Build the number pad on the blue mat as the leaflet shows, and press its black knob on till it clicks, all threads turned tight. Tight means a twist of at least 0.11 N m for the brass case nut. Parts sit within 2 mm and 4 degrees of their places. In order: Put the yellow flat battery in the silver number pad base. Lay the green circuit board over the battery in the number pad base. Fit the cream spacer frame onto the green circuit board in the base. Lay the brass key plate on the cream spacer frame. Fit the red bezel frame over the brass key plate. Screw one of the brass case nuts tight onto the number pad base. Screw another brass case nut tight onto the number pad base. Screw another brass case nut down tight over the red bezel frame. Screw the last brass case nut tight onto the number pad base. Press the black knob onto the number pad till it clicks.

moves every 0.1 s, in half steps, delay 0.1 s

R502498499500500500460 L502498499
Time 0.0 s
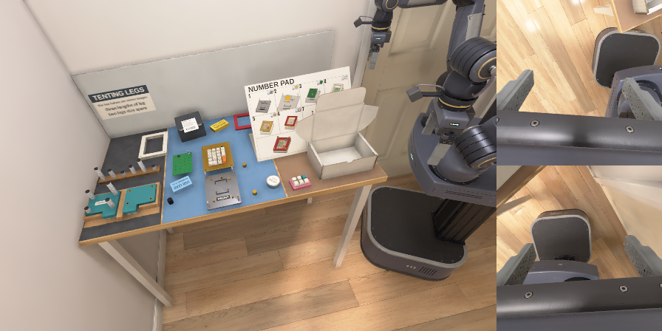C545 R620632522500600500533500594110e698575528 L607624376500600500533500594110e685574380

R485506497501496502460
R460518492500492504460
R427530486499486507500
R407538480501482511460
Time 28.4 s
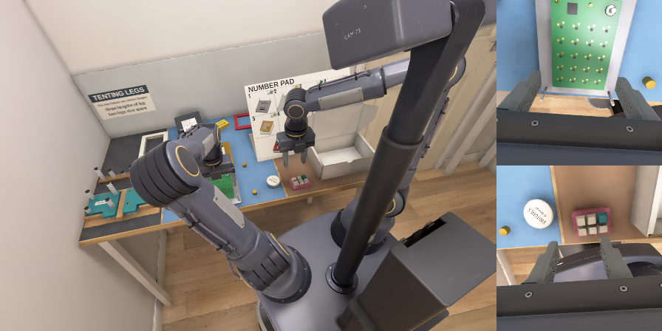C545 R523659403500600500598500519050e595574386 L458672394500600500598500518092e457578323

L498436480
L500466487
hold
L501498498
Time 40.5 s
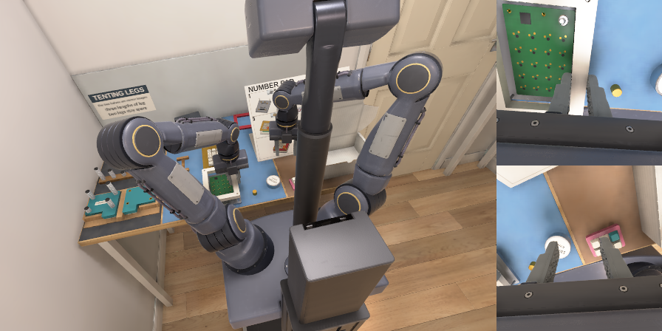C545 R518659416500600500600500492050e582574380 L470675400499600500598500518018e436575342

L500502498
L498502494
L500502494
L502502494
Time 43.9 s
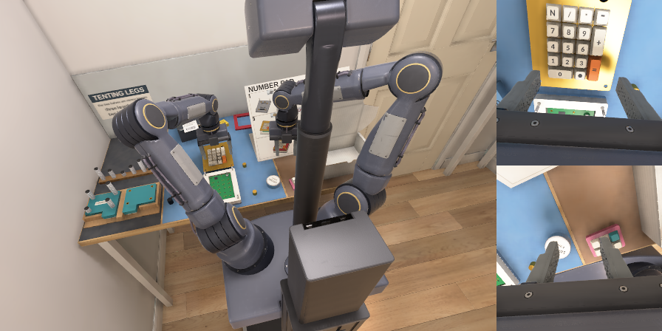C545 R518659416500600501600500492050e582574380 L451672437500600499598500518094e430581367

L487502527
hold
hold
hold
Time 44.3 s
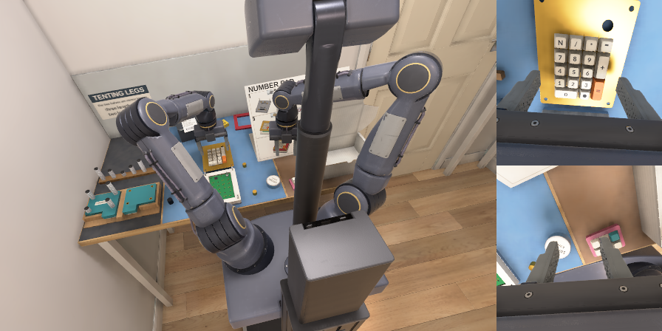C545 R518659416500600500600500492050e582574380 L448673442500600500598500518094e429584372

hold
hold
hold
L502498498
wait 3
L502520498
L504538496
L504544496
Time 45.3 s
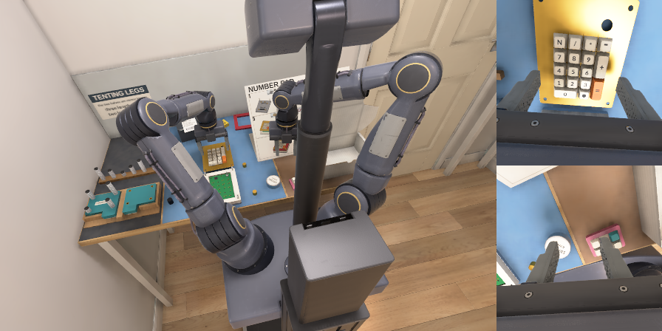C545 R518659416500600500600500492050e582574380 L449673442500600500598500518094e429584373

L502532498502500500500
L500518498
hold
hold
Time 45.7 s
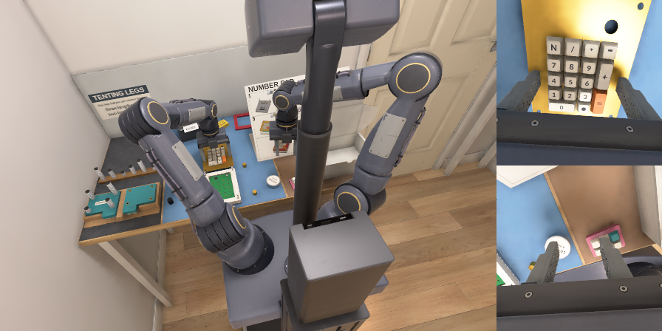C545 R518659416500600500600500492050e582574380 L449681442500600501598500518094e429586375

L502498498500500500468
hold
hold
hold
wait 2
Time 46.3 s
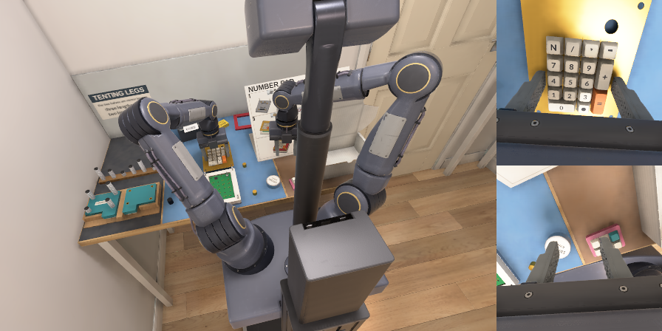C545 R518659416500600500600500492050e582574380 L449681442500600501598500518081e429586375

hold
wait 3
L500472498
L500444496
L509424480
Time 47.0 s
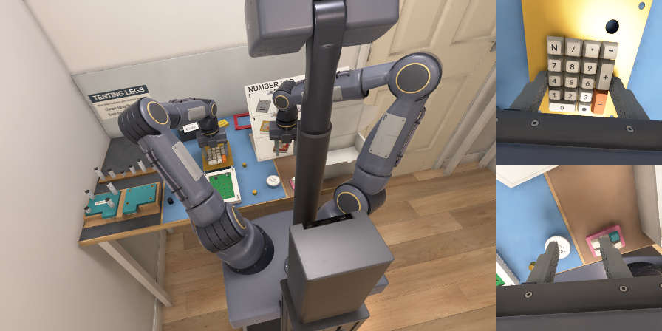C545 R518659416500600500600500492050e582574380 L449679442500600500598500518075e429585375

L520426459
L532454427
L541484404
L547504390
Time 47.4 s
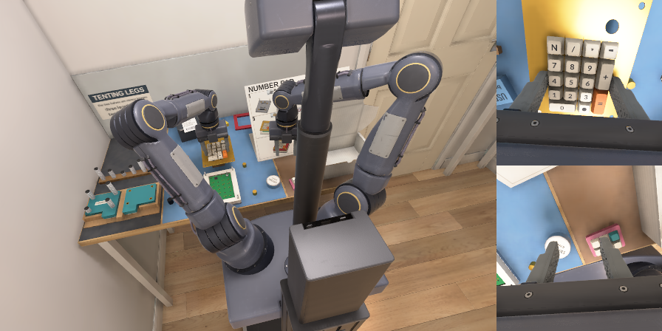C545 R518659416500600500600500492050e582574380 L453667431500600501598500518075e431580364

L547506390
L545506394
L541506402
L536504418
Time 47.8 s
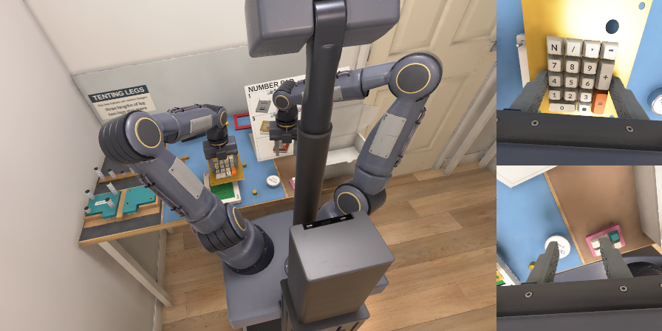C545 R518659416500600500600500492050e582574380 L463669409500600501598500518075e435575347

L525502441
L516500467
hold
hold
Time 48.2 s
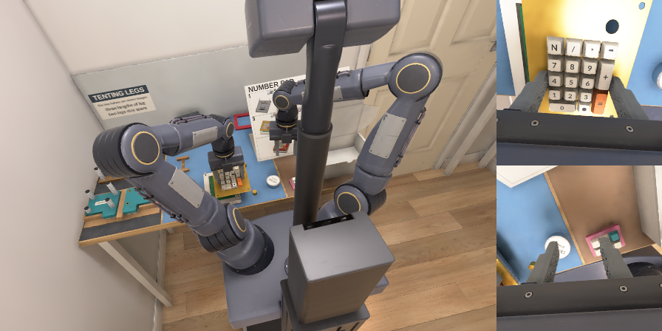C545 R518659416500600500600500492050e582574380 L467670399500600501598500518075e437575337

hold
hold
L474498493
L450500490
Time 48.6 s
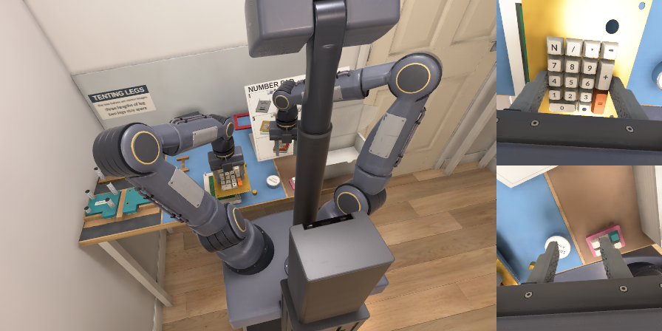C545 R518659416500600500600500492050e582574380 L467670399500600500598500518075e437575337

L449502487
L464504492
L482508495500500502500
L492510498
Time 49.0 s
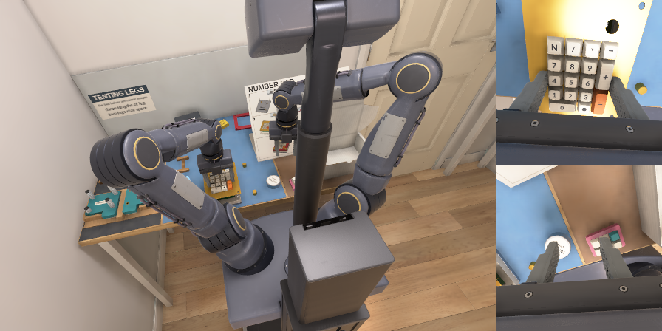C545 R518659416500600500600500492050e582574380 L458671398500600501598500518075e438575331

L500514498
L502514498
L502518498
L500518498
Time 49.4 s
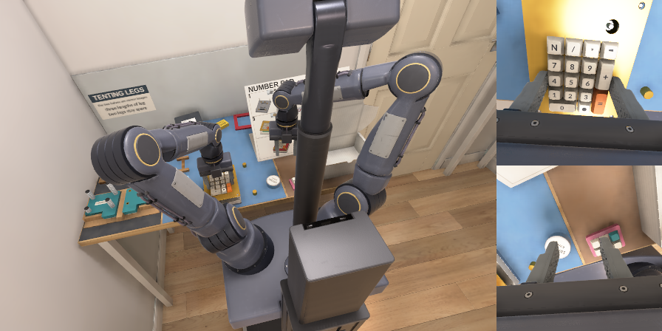C545 R518659416500600500600500492050e582574380 L457674397500600500598500518075e438575333

L502512500
L504506500
L502500498
L498500494
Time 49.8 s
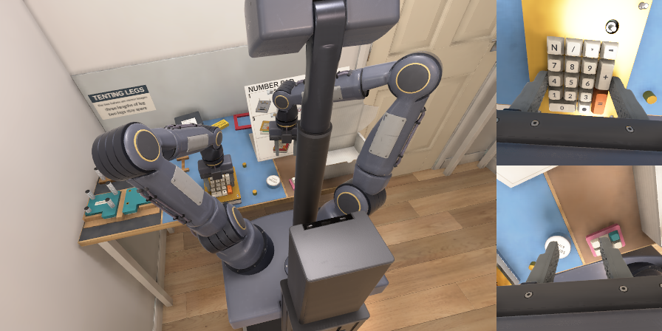C545 R518659416500600500600500492050e582574380 L457677398500600500598500519075e437575336

L500500494
L504500496
L502500500
L498500502
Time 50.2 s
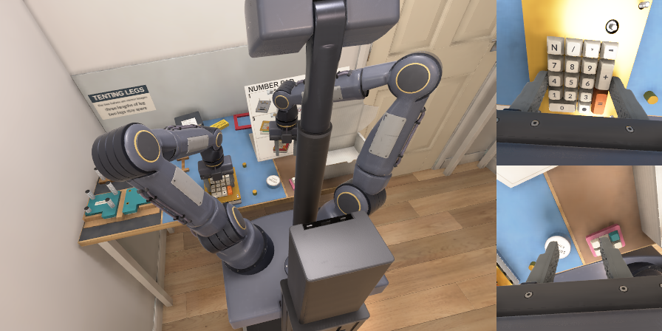C545 R518659416500600500600500492050e582574380 L457678397499600501598500519075e437575335

L498500502
L502500498
L502502498
L502504498
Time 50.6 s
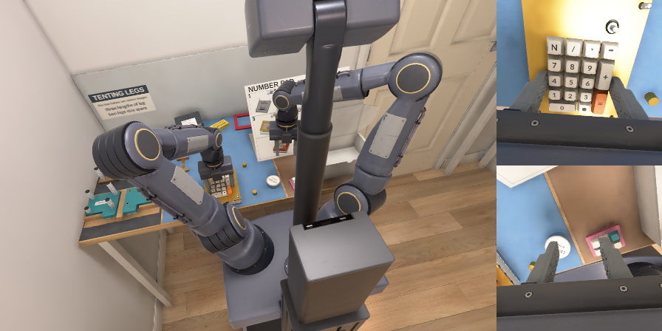C545 R518659416500600500600500492050e582574380 L457678397500600500598500518075e437575336

hold
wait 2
L500500498500500500510
hold
hold
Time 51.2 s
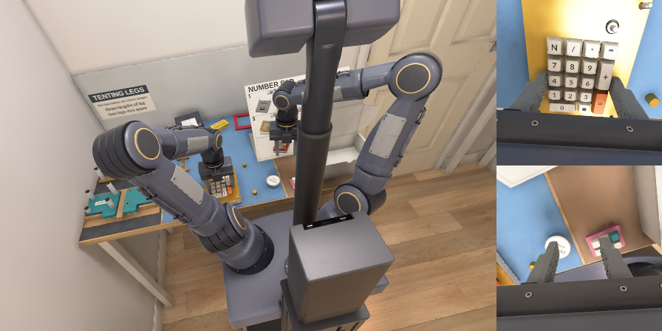C545 R518659416500600500600500492050e582574380 L457679397500600501598500518075e437575337

hold
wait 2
L500486500
L498462504
L493436514
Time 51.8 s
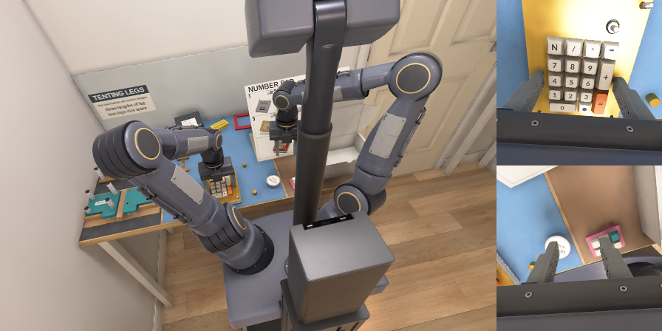C545 R518659416500600500600500492050e582574380 L457678397500600500598500519085e437575336

L489420521
L485420525
L487434523
L491458516
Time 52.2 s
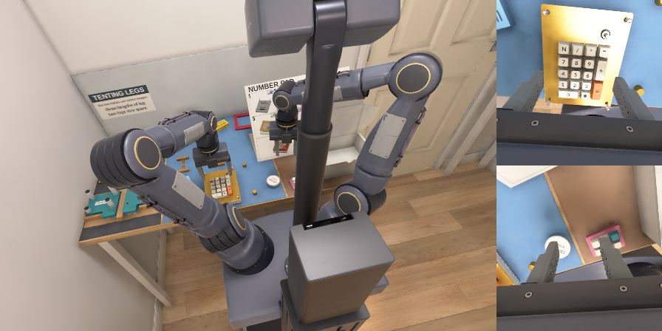C545 R518659416500600500600500492050e582574380 L455664402500600501598500518085e438575331

L498482506
hold
hold
hold
hold
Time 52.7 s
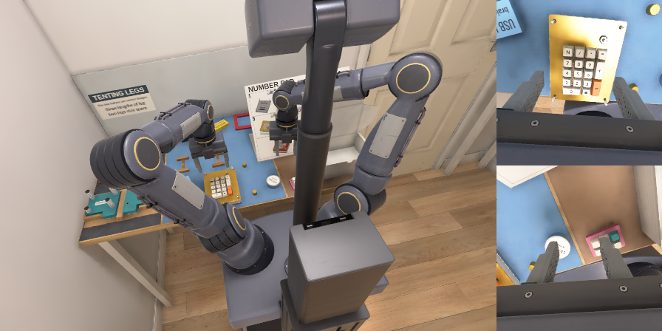C545 R518659416500600500600500492050e582574380 L454659404500600500598500518085e438575331

hold
L498500498
hold
L500500500
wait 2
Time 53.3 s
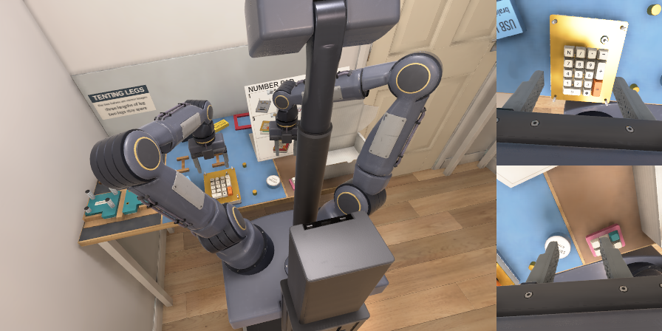C545 R518659416500600500600500492050e582574380 L453659404500600500598500519085e438575331

hold
R500492498e500494500 L500492498e502492500
R500480498e500482500 L500480498e502480500
R500466498e500466500 L500464498e500466500
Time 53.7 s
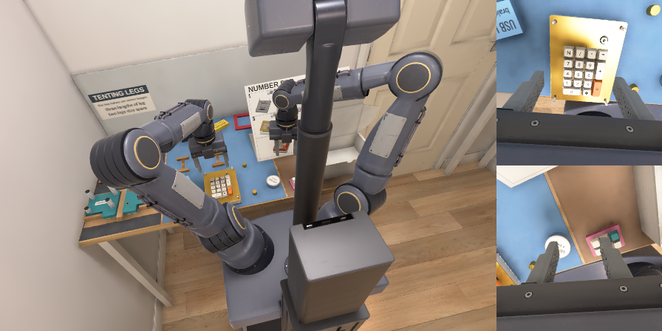C545 R518658416500600500600500492050e582573380 L453658404500600500598500519085e438574331

R502454498e500458500 L502452498e500458498
R502444500e502454496 L502444498e502456496
R500448500e502456498 L500448498e502456498
R500450498e500456498 L500450498e500456500
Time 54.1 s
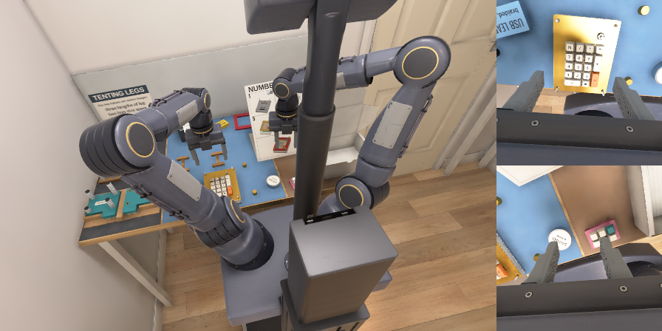C545 R518648416500600500600500492050e583566380 L454648404500600501598500519085e439567331

R500454498e500456500 L500454498e500456500
R502458498e500458500 L502460498e500458502
R502458498e500456502 L502458498e500456502
R502456498e500454500 L502454498e500454502
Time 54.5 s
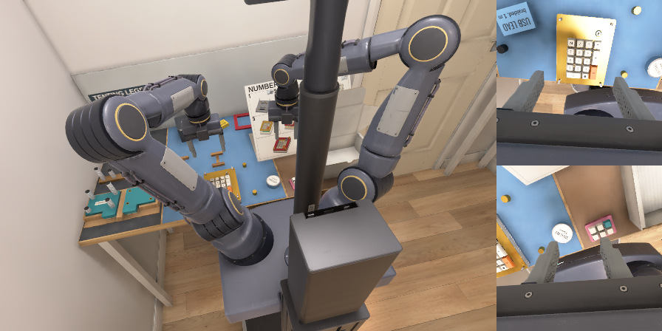C545 R518639416500600500600500492050e583557379 L454639404500600500598500519085e439558330

R500452498e500454500 L500452498e500454500
R500454498e500454500 L500454498e500456500
R500456498e500456500 L500456498e500456500
R502456498e500456500 L500456498e500456500
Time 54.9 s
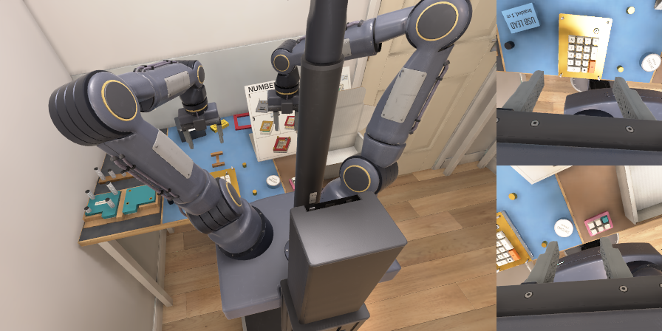C545 R518630416500600500600500492050e583548379 L454630404500600500598500518085e439549330

R502460498e500456502 L502460498e500456502
R500472498e498460504 L502472498e498458506
R500488498e496476504 L500488498e498476506
L500496498
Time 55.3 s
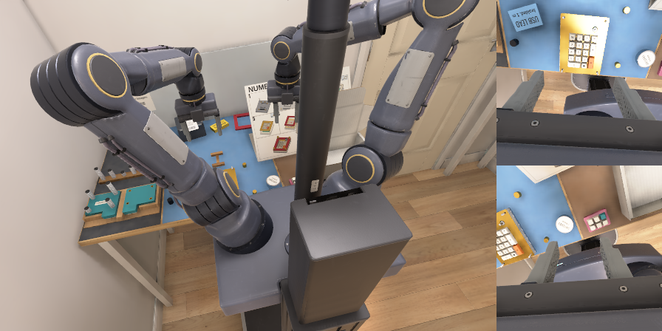C545 R518623416500600501600500492050e582539380 L454623404500600500598500518085e439540331

hold
hold
hold
L505510524500500500460
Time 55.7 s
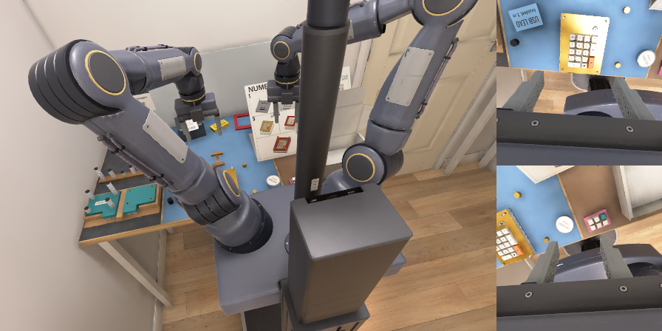C545 R518623416500600500600500492050e582538380 L454623404500600500598500518085e439539331

L507522552502500500460
L512536583502502500460
L513542597504502502500
L515546605504502502460
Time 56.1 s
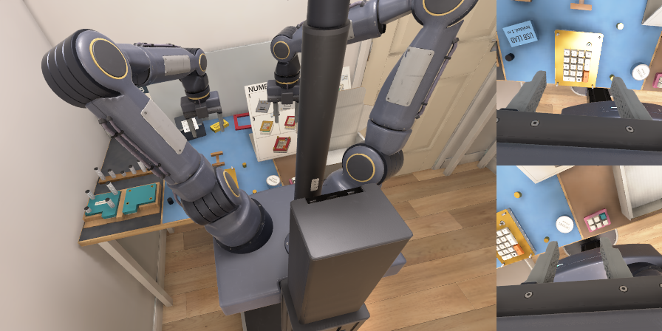C545 R518623416500600501600500492050e582538380 L455627413500600501598500518079e435539343

L515546609504502500466
L515548609504502500500
L515548609506502500500
L515546607506502500500
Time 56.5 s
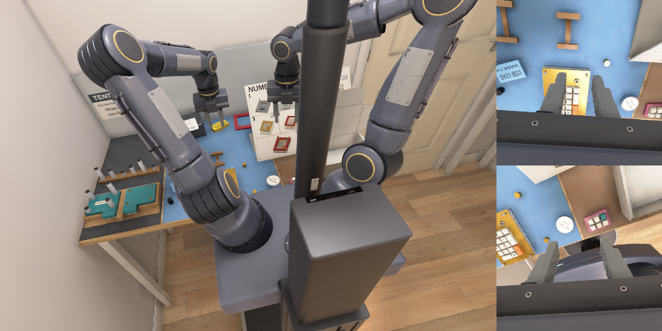C545 R518623416500600501600500492050e582538380 L458638438499600503599500516031e432545368

L513546609
L513546609504502500500
L513546609506502500500e515564593
L515546609506502502500e520572589
